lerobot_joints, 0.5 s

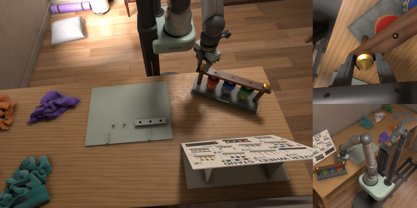R joints 67 8 -11 135 3 37 -109, 117 -329 168, 0 0 -100, 50 -87 0, 36. Torso joints 513. Base. Camera -89 -856 833, -3 47 -88, 100 -6 -6
{"j1.pos": 66.7, "j2.pos": 8.0, "j3.pos": -10.7, "j4.pos": 134.9, "j5.pos": 2.5, "j6.pos": 37.2, "j7.pos": -109.4, "grip.pos": 33, "t1.pos": 513.3, "forward.pos": 0.0, "left.pos": 0.0, "turn_left.pos": 0.0}

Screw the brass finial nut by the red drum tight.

{"j1.pos": 71.5, "j2.pos": 7.6, "j3.pos": -5.6, "j4.pos": 135.3, "j5.pos": 1.3, "j6.pos": 36.7, "j7.pos": -157.7, "grip.pos": 33, "t1.pos": 513.3, "forward.pos": 0.0, "left.pos": 0.0, "turn_left.pos": 0.0}
